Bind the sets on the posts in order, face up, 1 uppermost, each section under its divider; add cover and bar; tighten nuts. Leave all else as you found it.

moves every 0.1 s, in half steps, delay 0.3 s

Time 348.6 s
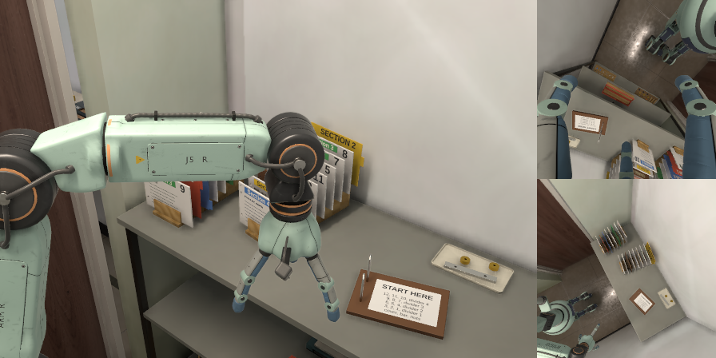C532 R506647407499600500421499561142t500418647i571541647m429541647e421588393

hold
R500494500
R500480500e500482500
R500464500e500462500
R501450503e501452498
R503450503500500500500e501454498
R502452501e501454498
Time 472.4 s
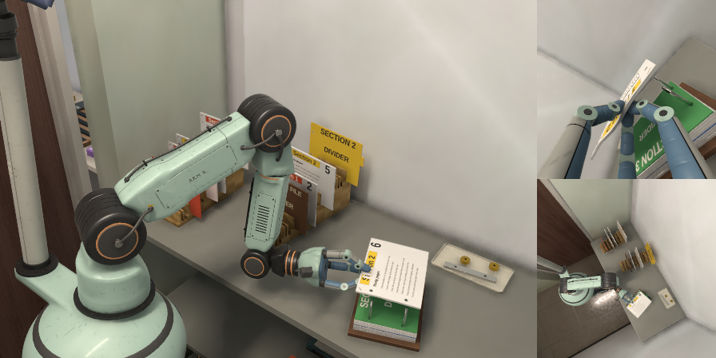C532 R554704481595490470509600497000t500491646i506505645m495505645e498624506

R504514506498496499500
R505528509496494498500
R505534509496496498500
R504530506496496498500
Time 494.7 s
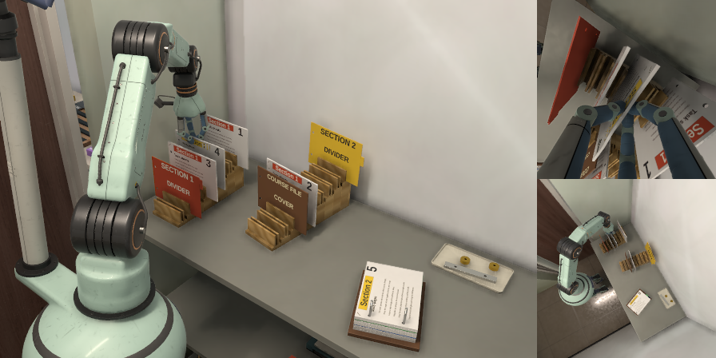C532 R445685609504600505562494578000t500491645i505505645m495505644e434590527

R560434465479496489500
R579446457474490485500
R595460449468486482500i471478469m528478471
R605478442466482483500
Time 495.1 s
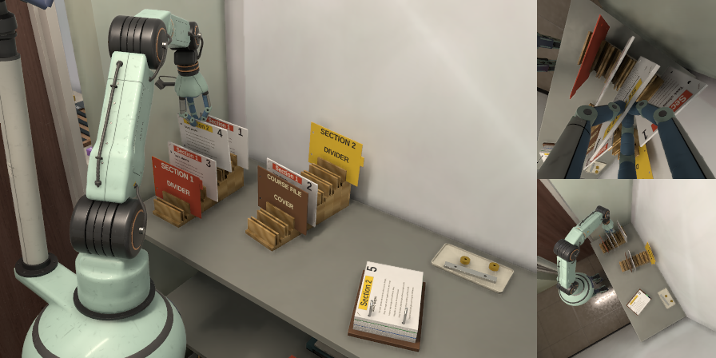C532 R452668604508600497560497580000t500491645i505505645m495505644e435586522

R610494433462480482500
R606508423459476483500
R595518414456472486500
R583526405455470488500
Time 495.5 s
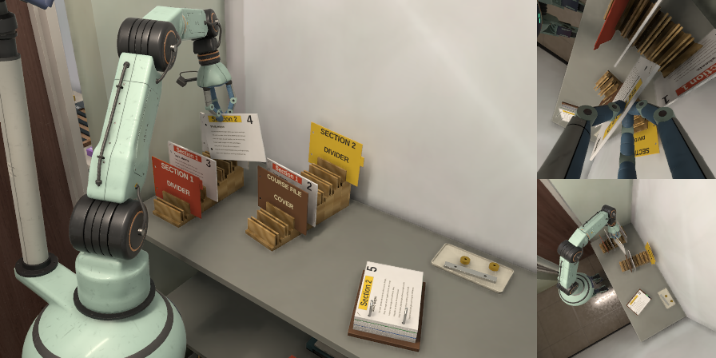C532 R471662593520595478551508585000t500491645i505505645m495505644e438588523

R575534399454468490500i472477470m527478472
R566538393454468491500
R561542391453468493500
R557544389453468493500
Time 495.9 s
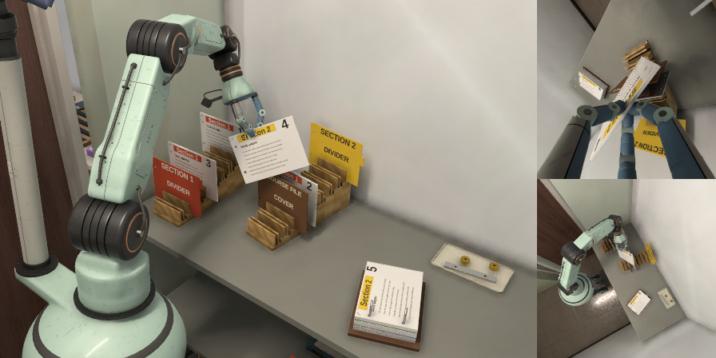C532 R492665573536582456535532588000t500491645i505505645m495505644e443589522

R555544389453468493500
R555544389453470493500
R555544389453470493500
R558544388453468493500m526477473
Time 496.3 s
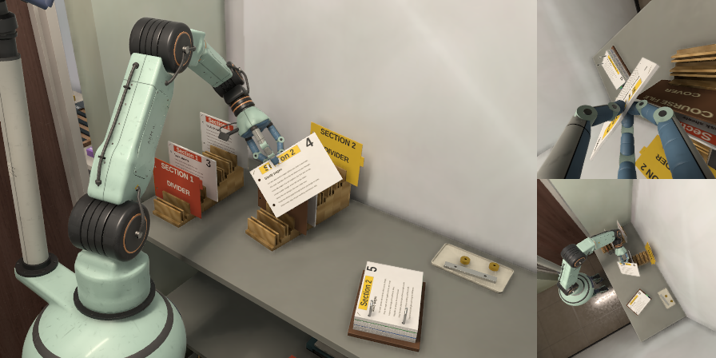C532 R507675546555559441515563576000t500491645i505505645m495505644e447587518

R560542388456468492500
R563544390454468491500
R566542393456468492500
R567542396456470490500i473476471m525477474
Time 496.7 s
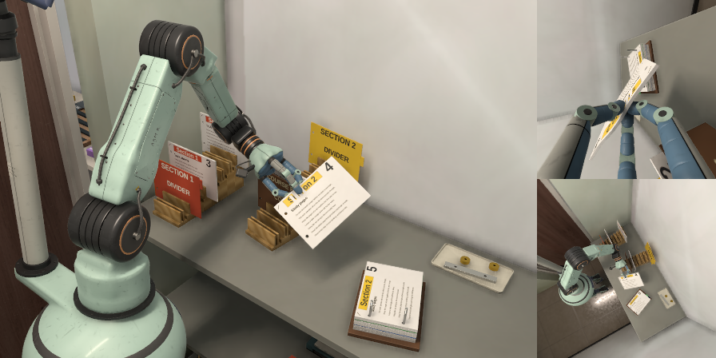C532 R521683522572534439505585553000t500491646i505505645m495505644e454589518

R569542399459472489500
R567542407463472491500
R562542415466474492500
R555540425471478492500
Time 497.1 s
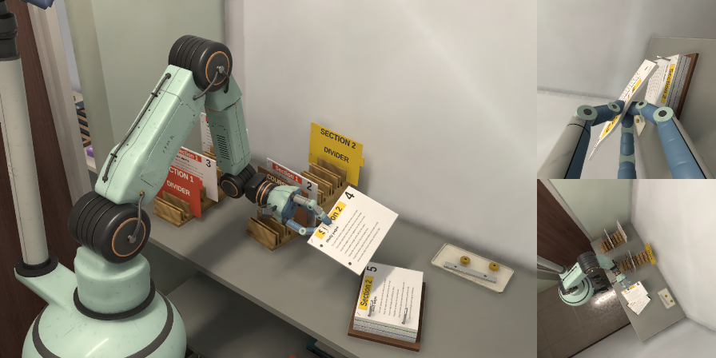C532 R535689503585512448503596527000t500491646i505505645m495505644e465596519

R549538436474480494500
R539536449480484496500
R525536467486490496500
R510534487t500531477i474476471m524477475
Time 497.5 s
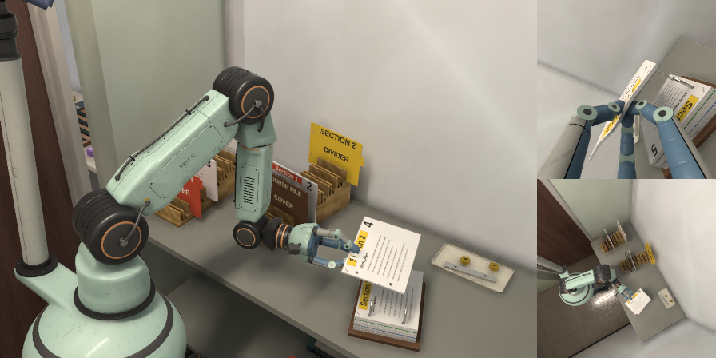C532 R550698485593494465507600502000t500491646i505505645m495505644e491615510

R499524497
R498510499
hold
hold
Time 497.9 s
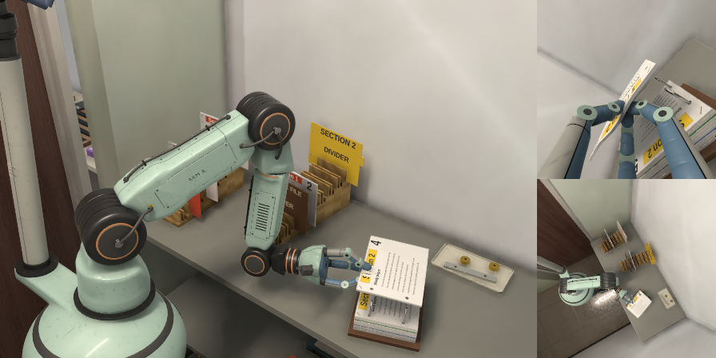C532 R554704481595490469509600497000t500491646i505505645m495505644e498623506

hold
R504516506496498500500i475475472m523476476
R507530509494498500500
R507534509494498500500
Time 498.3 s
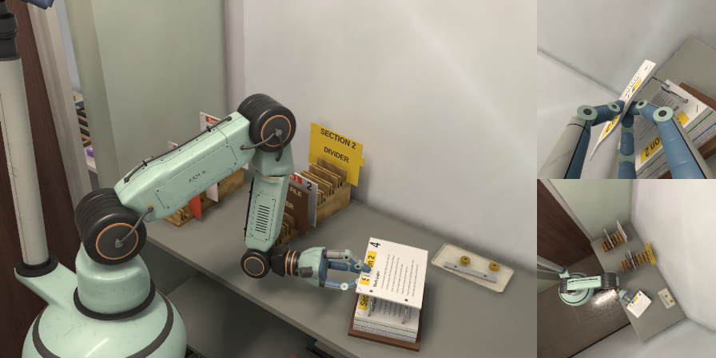C532 R554704481595490469509600497000t500491646i505505645m495505644e498624506

R506530507494498500500
R503526503
R500520500m522476476
R500514500
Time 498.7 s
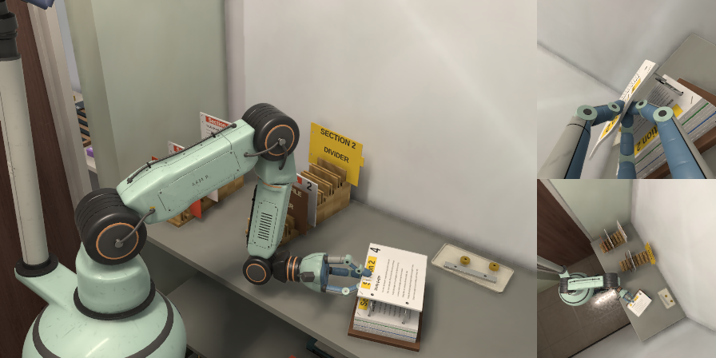C532 R555711483595489471509599492000t500491646i506505645m494505644e501632507

R500508500
R500506500t500531476m521476477
R498506499
R498506499
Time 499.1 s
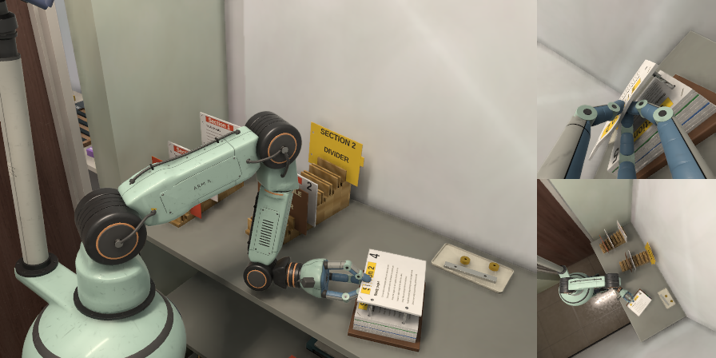C532 R555714483595488472509599491000t500491646i505505645m494505644e502635508

R500504500i476475473m521476478
hold
R500502500
hold
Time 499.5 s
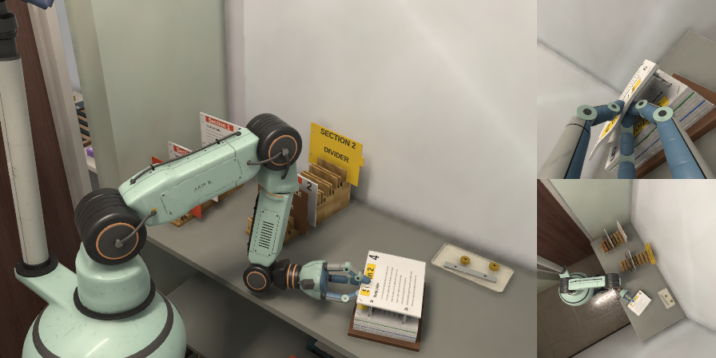C532 R555715483595489472509599492000t500491646i505504645m494504644e502636508

hold
R500502500502500510500
R499504502507500520500i477474473m520476478
R497504501508500523500
R498504499508500523500t500525483i479482480m518483484
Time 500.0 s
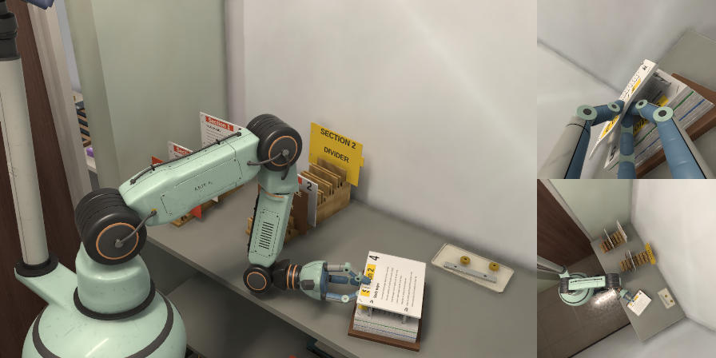C532 R555716483595489472509599492000t500490646i506504645m494504645e502637508

R500502500505500515500t500509495i493492495m506493496
Rt500499500i501500500m499500500
Rt500497500i503502500m497502500
Rt500496500i504502500m496502500
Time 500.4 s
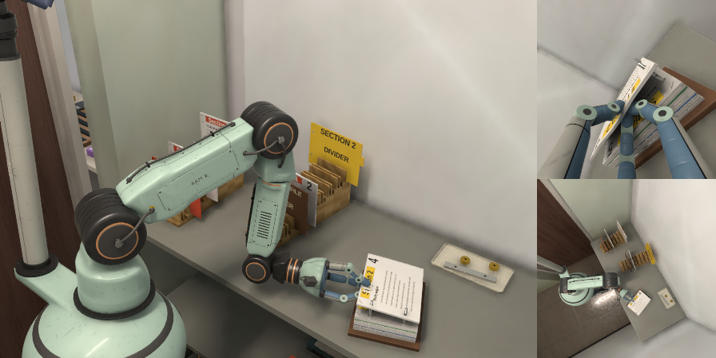C532 R555717483596506472492600497000t500490646i506504645m494504645e499626507

hold
Ri502501500
Rt500500499
hold
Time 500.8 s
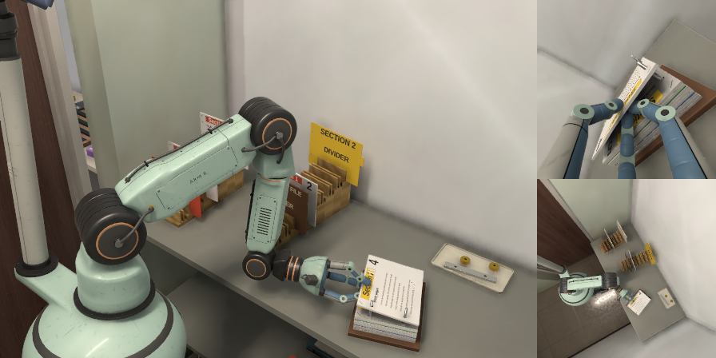C532 R555717483596508472491600497009t500485646i509506645m491506645e499626507

R490500502t500501500
R478498506
R462492512t500500501i502501500m498501500
R454486517502502501500t500499501i503501501
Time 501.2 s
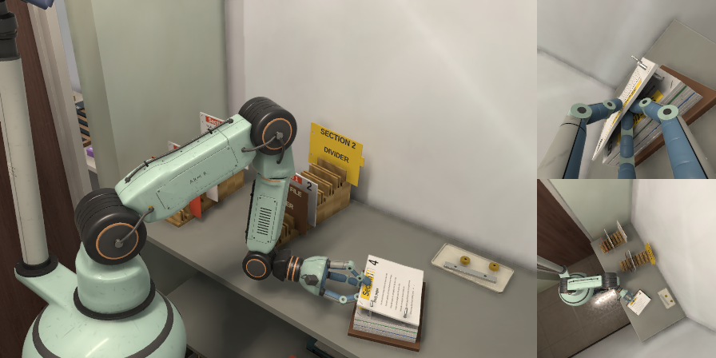C532 R555717483596507472491600497011t500485645i510507645m490507645e499626507

R454476526508506501500t500498500m497501501
R459468535516512504500i503501501
R467460547522518505500t500499500m498501501
R472454556527522507500
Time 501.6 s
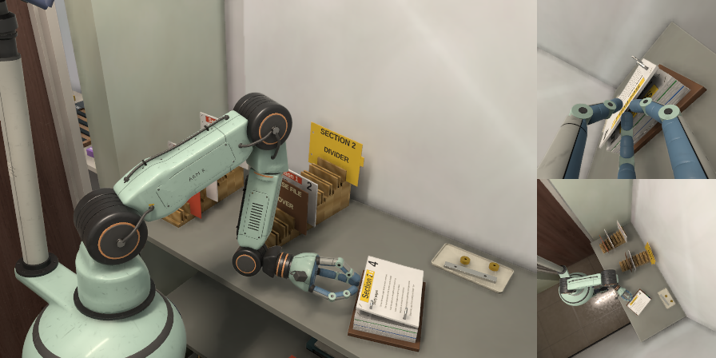C532 R548715485595508471491600498013t500485646i512508645m489508645e495624511

R479450565536526508500
R483448571539528510500
R489446578541530511500m499500500
R495444585543532511500
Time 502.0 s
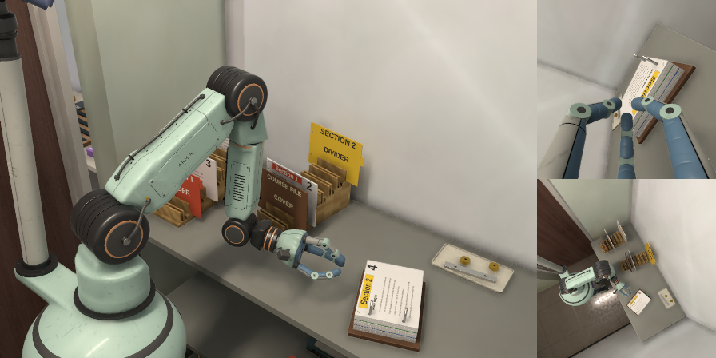C532 R540707495591517462488598515017t500483646i514509646m486508646e481610518

R498444592544532510500
R501446596544532510500
R505450597544532510500
R508452601544532510500
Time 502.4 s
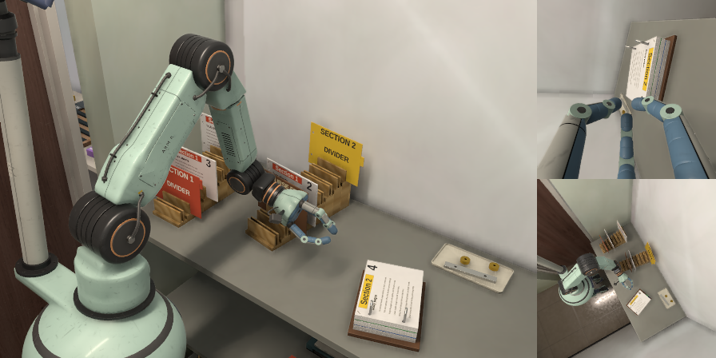C532 R536696511579537451488588547018t500483646i514509646m486509646e464593516

R509456602544532510500
R509458603544532510500
R511462604544532510500
R512464605544532510500
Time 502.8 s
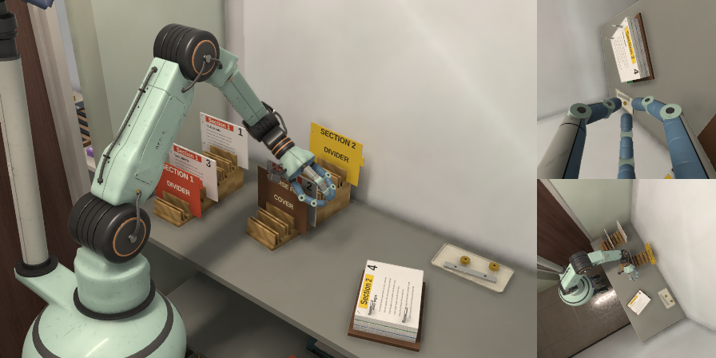C532 R536684536561562450499563577018t500483647i514509646m485509646e459589515

R514468601542532509500
R515472599544534510500
R514476595544534510500
R514480590542532509500
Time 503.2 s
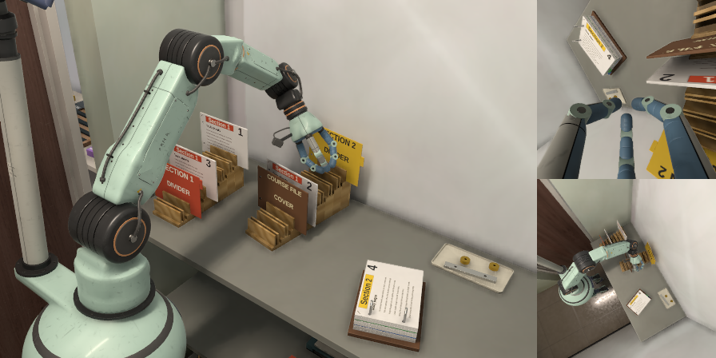C532 R537677557546579459514539591018t500483647i514509646m485509646e461593518

R514484586544534510500
R514488580544534510500
R513490573542532509500
R511494567538532507500
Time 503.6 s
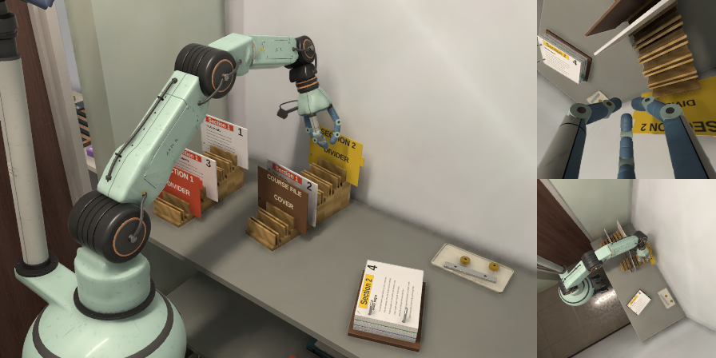C532 R540671581529593480538508592018t500483647i514509646m485509646e469607526

R511498557534530506500
R512502548532526507500
R510504539526520505500
R507506529520514504500
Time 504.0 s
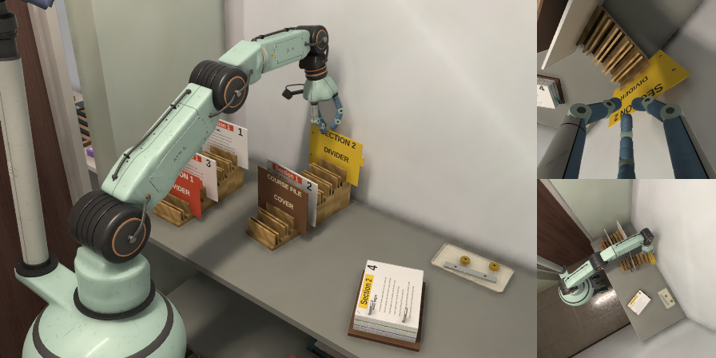C532 R541669596521598500557487581018t500483647i514509646m485509646e473614529

R502504516512508503500
hold
hold
hold
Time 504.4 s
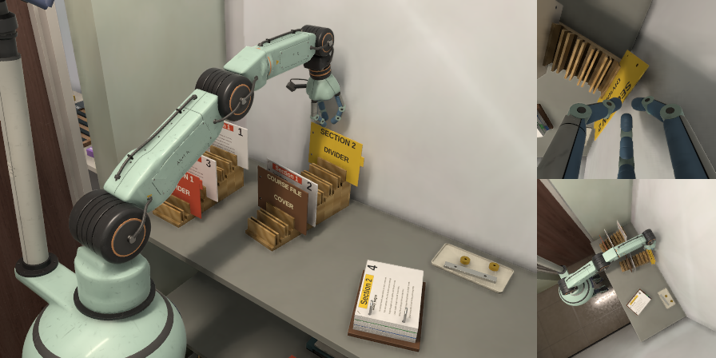C532 R543669606519597516570475567018t500483647i514509646m485509646e476618529

R503524499497500503500
R503544499494502504500
R504544500
R504528502499500502500t500505500i497498500m504498500
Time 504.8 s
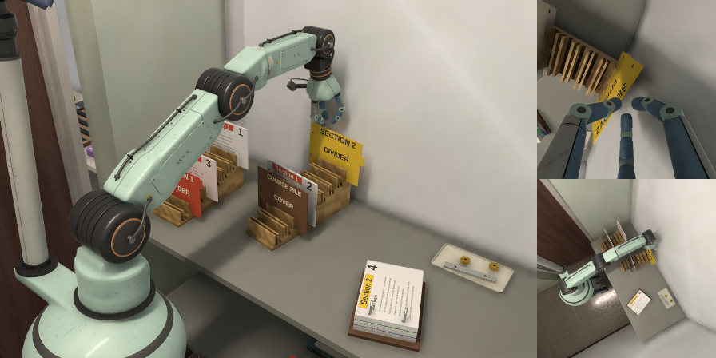C532 R543669606518597518571474566018t500483647i514509646m485509646e476618529

R502514501
Rt500505500i496498500m504498500
Rt500505500i496498500m504498500
Rt500505500i496498500m504498500
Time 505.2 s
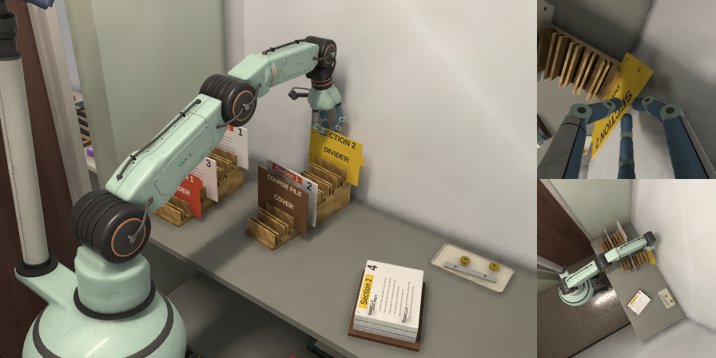C532 R544678606516598515572478566014t500486647i513508646m487508646e478623531

Rt500500499i498498500m504497500
Rt500499500i501499500m504497500
Rm505497499
Rt500507497i492495496m507496496
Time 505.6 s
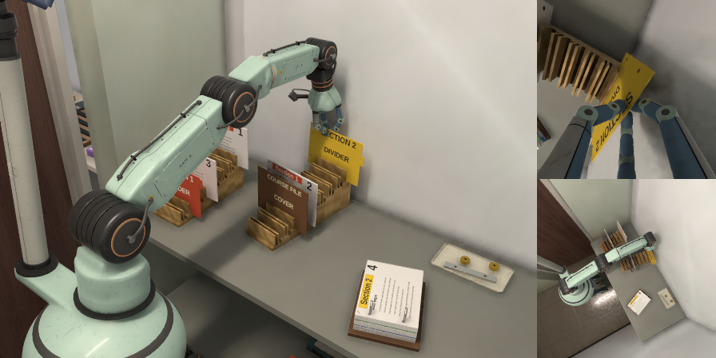C532 R544678606516598515572478566006t500491647i510507647m491506647e478623531

Rt500519489i477487484m521488484
Rt500529479i467481470m531481469
Rt500530477i467480467m533480465
R500496500t500529478i469481469
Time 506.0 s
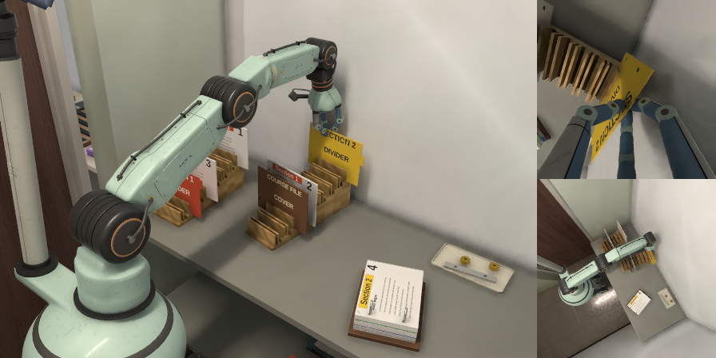C532 R544678606516598515572478566002t500490647i508505646m494504647e478623531

R496480498t500528479m532479467
R493462495501500498500i469480470
R489442489
R486428486
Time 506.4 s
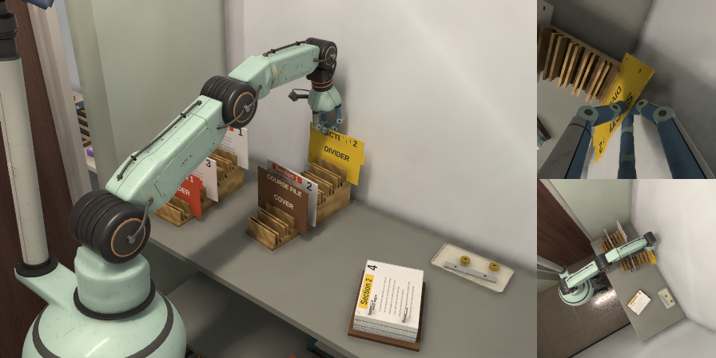C532 R544678606516598515572478566000t500493645i506504645m495504645e478623531

R487434475494494498500
R488448462485488494500
R491462449477484493500
R495470439473480493500
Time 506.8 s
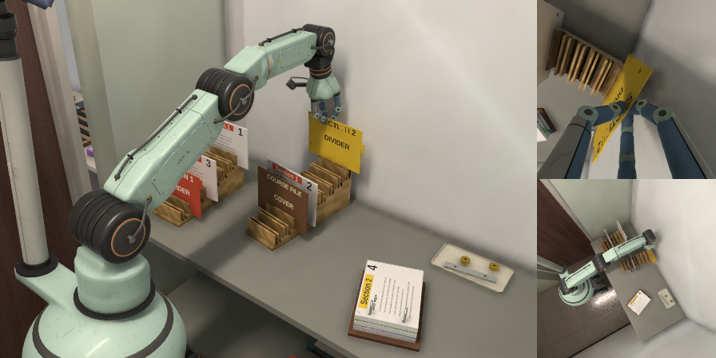C532 R541665604517597515571477566000t500492645i506504644m495504645e475615528

R500480433466478492500i470480470m531478467
R503490425461474490500
R504500417457472489500
R505506411454470490500
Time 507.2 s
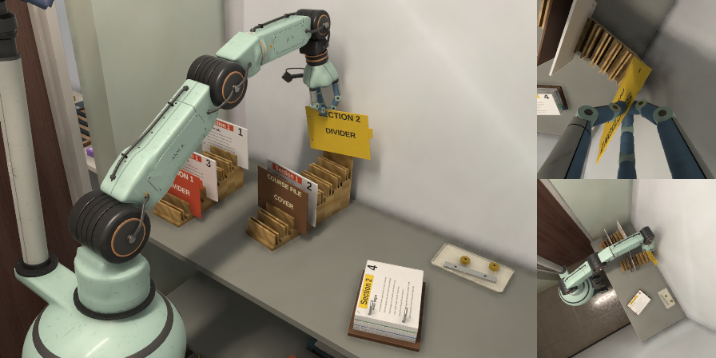C532 R540656591522598501560486579000t500492645i506504644m495504645e471607525

R507514405454470490500
R509522402453470489500
R510528398453470489500
R511534396454472491500i470480471m530477467
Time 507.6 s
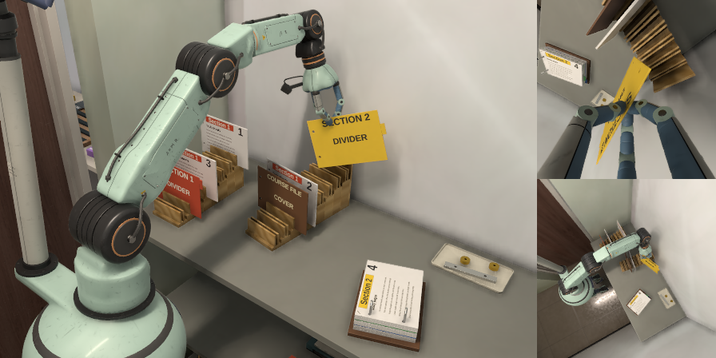C532 R542657572532592476541509591000t500492645i506504644m495504645e466597519

R510538394454472491500
R511542392454470490500
R510546394454470490500
R510550394454470491500
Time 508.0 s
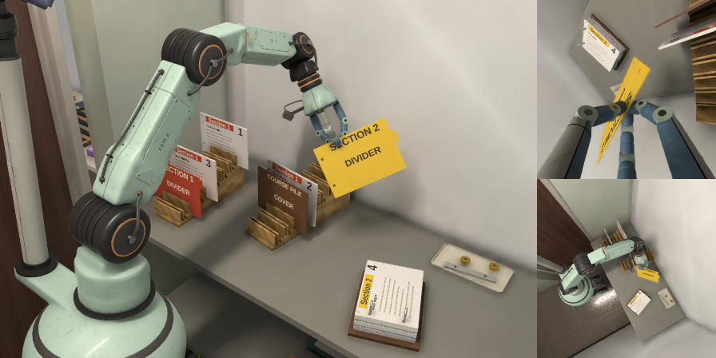C532 R544662552545579458524534591000t500492645i506503644m495504645e462591514

R510552394454470491500
R509554395454472490500
R508554399454472490500
R508556404454470491500
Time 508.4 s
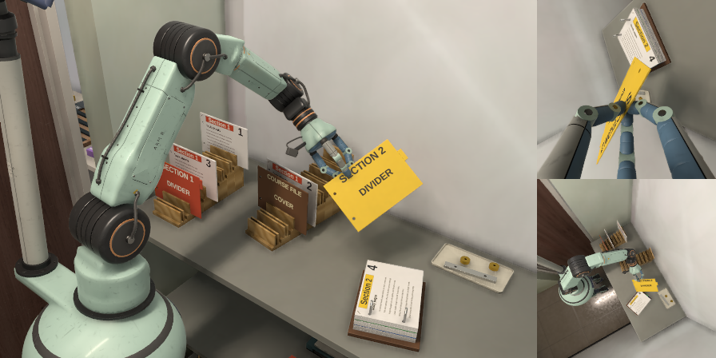C532 R548672525564555446506566575000t500492645i506503644m495504645e461586507

R508556408454470491500i471480472m530477467
R506554414454472491500
R505552420456472490500
R506550429460472492500
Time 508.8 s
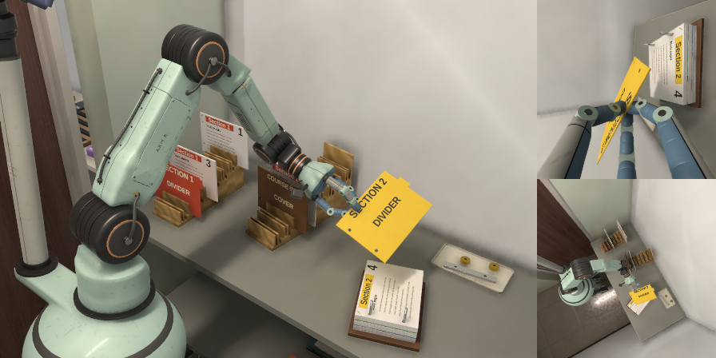C532 R550681506577534447499585552000t500492645i506503644m495504645e465588507

R506548440464476493500
R503546447468478493500
R502542460474482494500
R502536470481488494500i472480473m529476467
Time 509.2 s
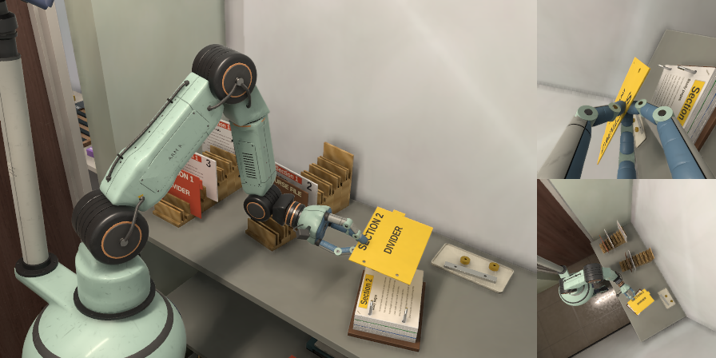C532 R552693487591510459497598518000t500492645i506503644m495504645e484603506

R500532485488494497500
R500526496
R500516500
hold
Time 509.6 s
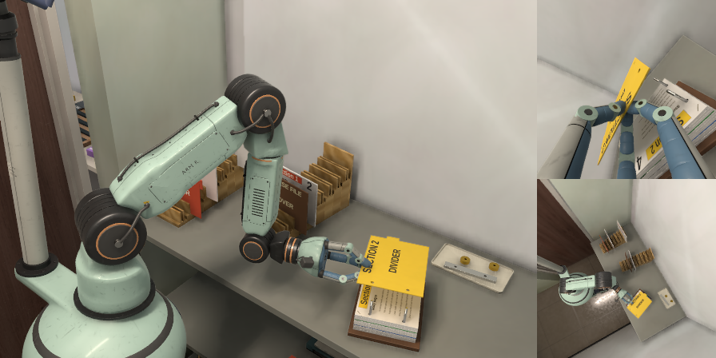C532 R553701479595500469500600500000t500492645i506503644m495503645e495616503

hold
hold
R503512508509500499500t499529478i473481474m529476467
R507526514516500498500
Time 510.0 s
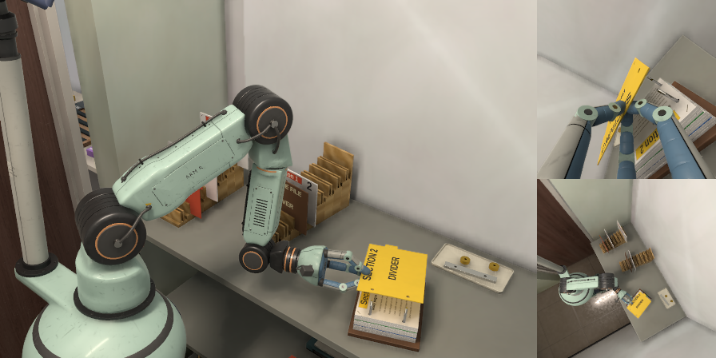C532 R553704479595499469500600499000t500492645i506503644m495503645e496618504

R508530512515498500500
R505528509513498501500
R503524503
R499520502
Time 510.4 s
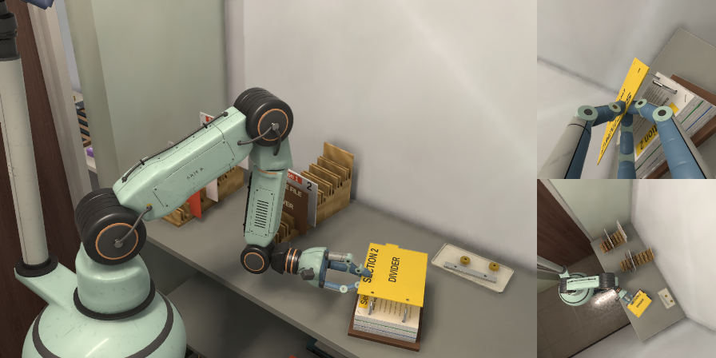C532 R554708481595501470501600507000t500492645i506503644m495503645e497620505

R500514500
R500508500
R500506500t499530478i473481475m529475467
R498506499
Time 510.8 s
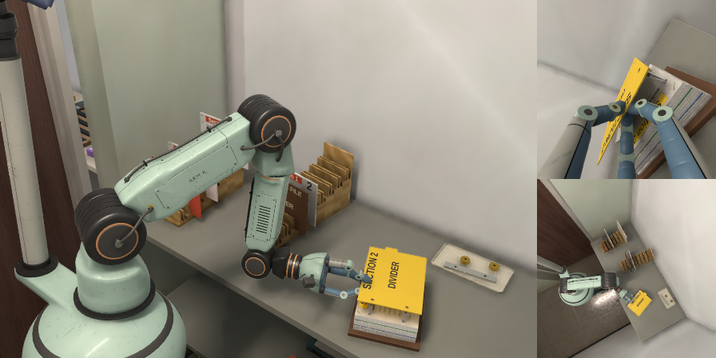C532 R554713482595502470501599511000t500492645i506503644m495503645e498624506

R500506500
R500506500
hold
Rt499530477i474481476m528475467
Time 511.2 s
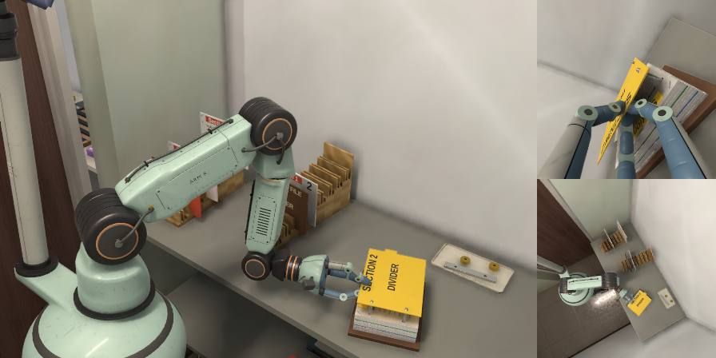C532 R554714482595503470501599511000t500492645i506503644m495503645e499626506

hold
hold
R502500501504502510500
R502502501507502520500
R498502499508500523500
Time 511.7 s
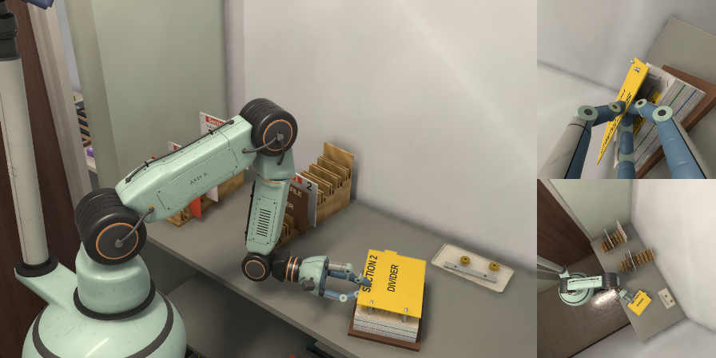C532 R554715482595503470501599511000t500492645i506503644m495503645e499627507

R498504499508498523500t499524484i480485484m525482477
R500502500505500515500t500509496i493494496m508492494
R500500500502500505500t500499500i501500500m499500500
Rt500497500i502501500m497501500
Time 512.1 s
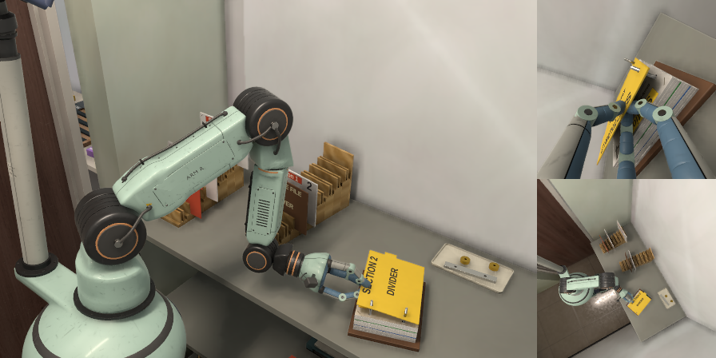C532 R554716482594517470487598515000t500492645i506503644m495503645e497620505

Rt500496499i504502499m496502499
Rt500494499i506503500m493503500
Rt500494500i506504501m494503501
Rt500497501i504503502m495503502
